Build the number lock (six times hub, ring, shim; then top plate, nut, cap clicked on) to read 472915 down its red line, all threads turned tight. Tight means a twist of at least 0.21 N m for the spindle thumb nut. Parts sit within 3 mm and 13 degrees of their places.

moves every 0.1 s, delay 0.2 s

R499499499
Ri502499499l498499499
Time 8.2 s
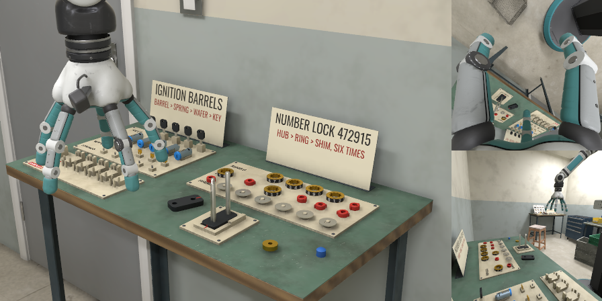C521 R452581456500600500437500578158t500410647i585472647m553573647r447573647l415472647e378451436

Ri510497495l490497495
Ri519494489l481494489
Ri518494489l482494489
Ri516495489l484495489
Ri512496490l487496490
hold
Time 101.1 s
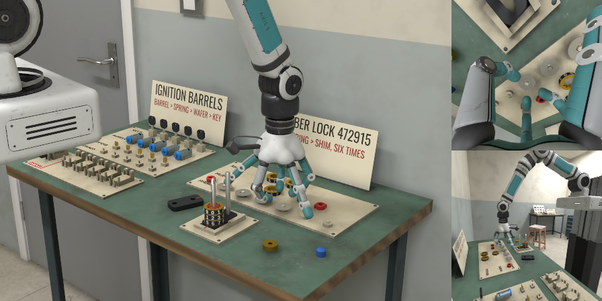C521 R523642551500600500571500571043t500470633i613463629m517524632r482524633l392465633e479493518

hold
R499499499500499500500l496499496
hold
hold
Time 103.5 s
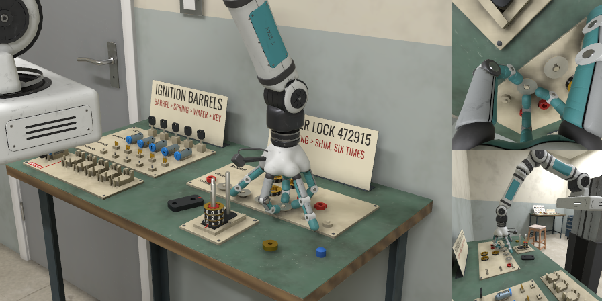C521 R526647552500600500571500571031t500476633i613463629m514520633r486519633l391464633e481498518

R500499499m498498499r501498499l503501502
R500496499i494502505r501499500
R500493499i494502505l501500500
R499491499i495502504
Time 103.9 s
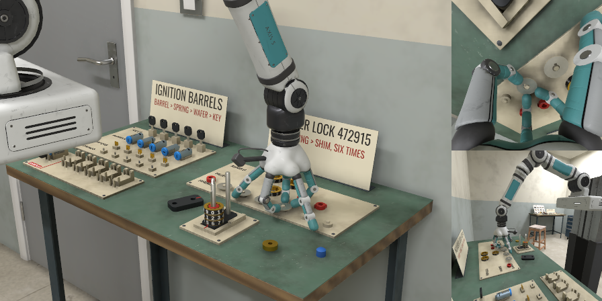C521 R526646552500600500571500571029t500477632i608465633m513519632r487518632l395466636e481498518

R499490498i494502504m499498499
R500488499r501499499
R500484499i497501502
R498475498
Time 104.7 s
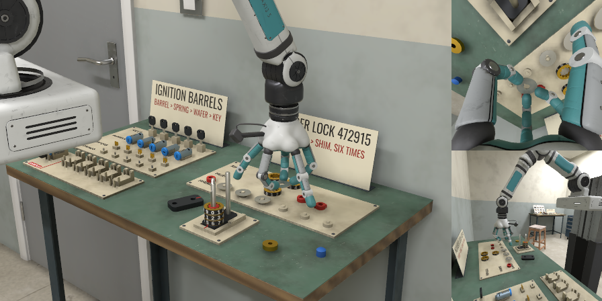C521 R525631551500600500571499571029t500477632i600467639m513518632r487518632l399467639e477487515

R468470484500498501500t500502499i499501501m499497498r501498499l496499497
R463479481t500503499i498501502l497499498
R460487480500498500500i496501502l498499498
R460493480499498500500m499497499
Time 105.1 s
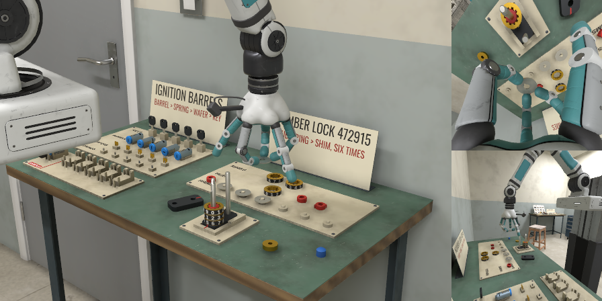C521 R510615544500600501569499572029t500477632i599468640m513518632r487518632l399467639e465468508

R463496481499498501500t500502499i499500500m499498499l498499499
R469498484500499501500i502500499l501500501
R476498487500499500500r500499500l502501502
R483499491i503499499l501501501
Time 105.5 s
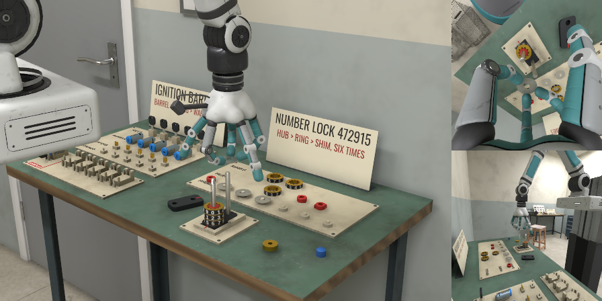C521 R496614537500600500567500574029t500477633i596469641m513518632r487517632l397466637e459462506

R490499494l497499498
R496499496
Ri501500499
Ri502500498
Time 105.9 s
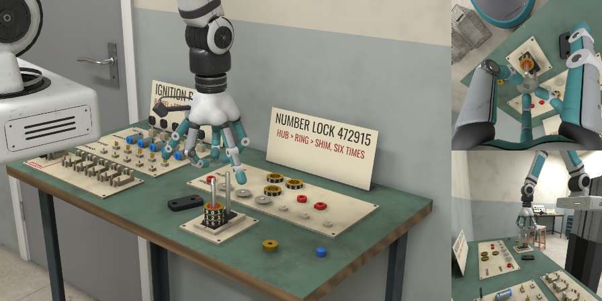C521 R489613534500600500567500575029t500477633i600467640m513518632r487517633l398467639e455459504

hold
Ri499500500
hold
hold
R500505499
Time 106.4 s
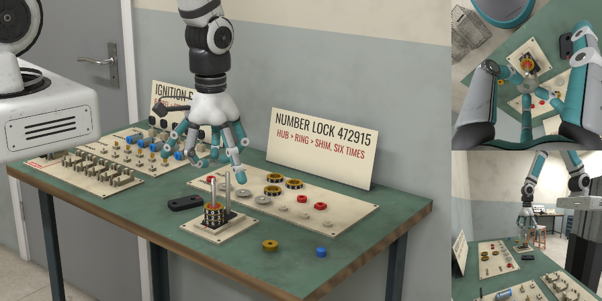C521 R489613534500600500567500575029t500477633i600468639m513518632r487517633l396466637e455459504

R500512499
R500517499
R500518499
R500516498
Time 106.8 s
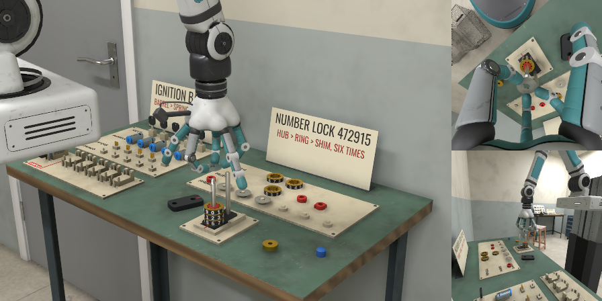C521 R489618534500600500567500575029t500477633i599468639m513518632r487517633l396466637e458462507

R499512498
R500511499501500500500
R500512499
R500513499
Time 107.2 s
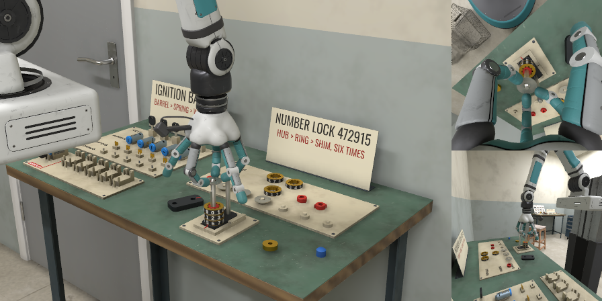C521 R489624534500600500567500575029t500477633i599468639m513518632r487517633l396466637e461466509

R499515499
R500518499
R500519498
R500515498
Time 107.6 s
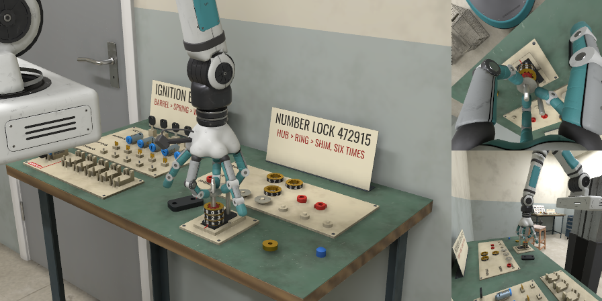C521 R489631534500600500567500575029t500477633i599468639m513518632r487517633l396466637e464470512

R500510499
R500504499
hold
hold
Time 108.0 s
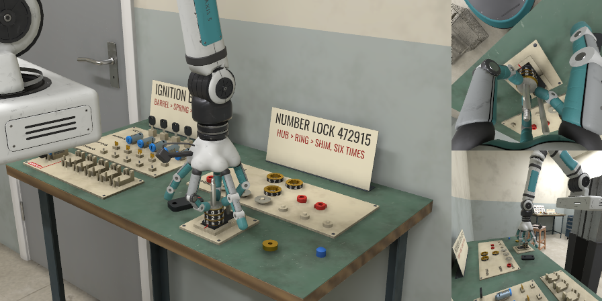C521 R490637534500600500567500575029t500477632i599468639m513518632r487517632l396466637e468476515

hold
Rt500501500m500499500l499500500
R499499499t500499500m500501500r500501500
R499498499
Rm501501500r499501500
R500498498t500498500m501501500r499501500l502500501
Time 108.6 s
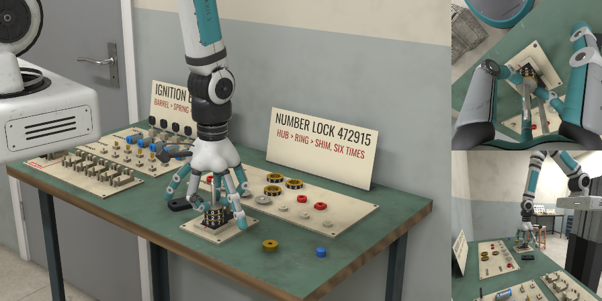C521 R489636534500600500567500575030t500476633i599468639m513519633r487518633l396466637e468476515

R500496498t500496500i506498496m503504500r497504500l496499497
R500491499t500495500i509497494m504505500r496505500l494498495
R500485499i511497492m503504500r497505500l492498494
R500475499i508497493l494498495
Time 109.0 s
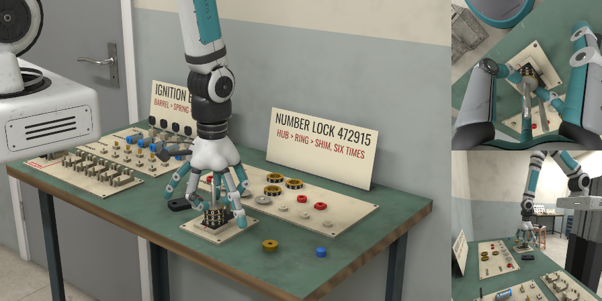C521 R489635534500600500567500575035t500473633i601467638m515521632r485520632l395466636e468475515

R500466498i505498495
R501464499i503499497l498499498
R503469501t500503500i503499498m499499500r501498500
R510478506500502500500t500506500m497496500r503496500
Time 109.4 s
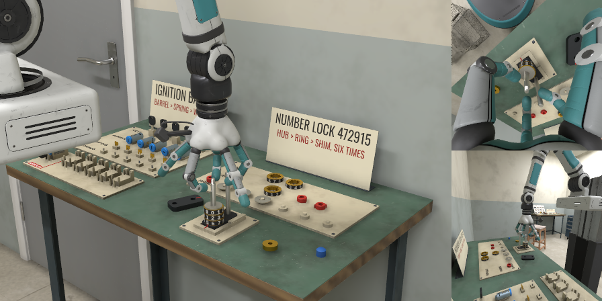C521 R490624534500600500567499575043t500471632i611464630m517524633r483524633l388464630e462467510

R519486511500504500500
R528493517500507500500t500501500m500499500r500499500
R536498522500509500500t500502499i498501502m499498499r501498499l500501500
R543500527500510500500t500501500i499500500m499499500r501499500l499500499
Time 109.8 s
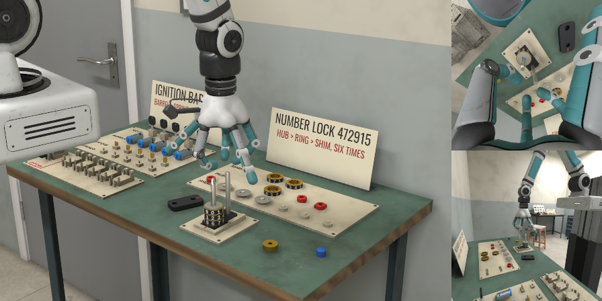C521 R497615539500600500571499570034t500476632i613463629m515521633r485520633l388464630e459463507

R547501529500511500500t500501499i499501501m499499499r501499499
R547505530500511500500t500502499i496502504m498498499r502498499l501500500
R545512529500510500500t500500501i501500499m500499500r500499500l497499497
R539522524501509500500t500501500i500499500m500499500r501499500l498499498
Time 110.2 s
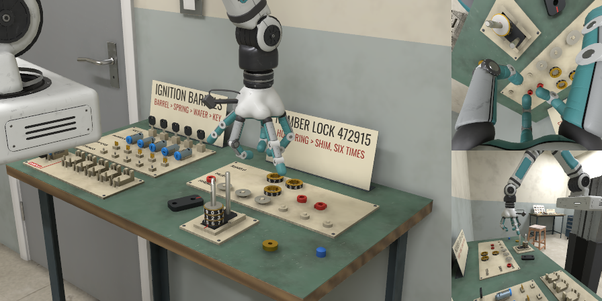C521 R517616552500600500581500558032t500477632i612464630m514520632r486519632l390465632e468474512

R532530519501508499500t500502499i497501502m499498499r501498499l499499499
R522536513501505499500t500499501i502499499m500500501r500500501l496499496
R514539509501503499500t500499501
R507535504
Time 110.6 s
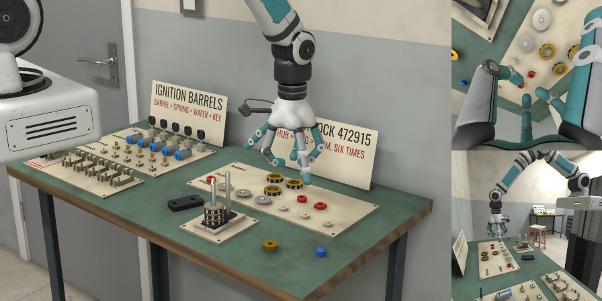C521 R532629562499600500588501548028t500478631i610464632m513518631r487518631l391464633e477491519

R503528501500501499500l498499498
R501519500
R500511499
R500504499l496499496
